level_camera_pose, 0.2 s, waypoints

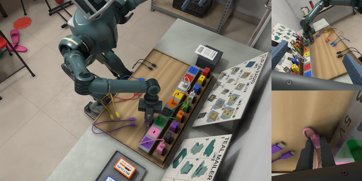R 66 1055 512, -6 93 -35, 99 0 -15, 15. L 301 777 1054, -58 19 -79, -56 61 56, 110. Base. Camera 1081, 0 84 55, 100 0 0
R517764378494593465599500485015 L575694514442519421444561556110 B500500500

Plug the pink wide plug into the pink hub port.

R517762378495594465599500485000 L575694513442519421444561556110
